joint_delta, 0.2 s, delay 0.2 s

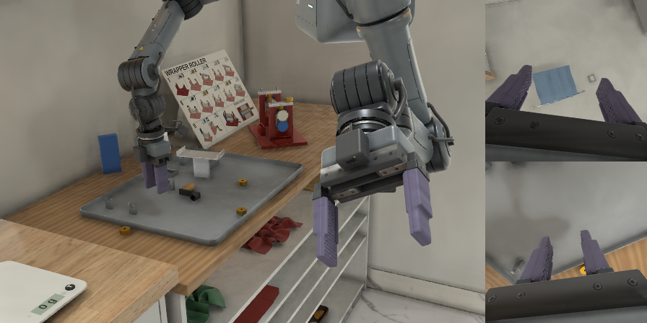R joints 75 26 -115 87 -58 -11 114, 443 -151 934, -1 0 -100, -61 80 0, 42. L joints -20 0 66 134 0 -70 -10, 161 702 1208, 19 82 -54, -77 47 44, 94. Torso joints 625. Base. Camera 331 1212 1499, -8 -93 -35, -99 10 -4

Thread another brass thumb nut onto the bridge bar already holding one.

R487334484273508592361500 L503499502501496499500500 B500500500
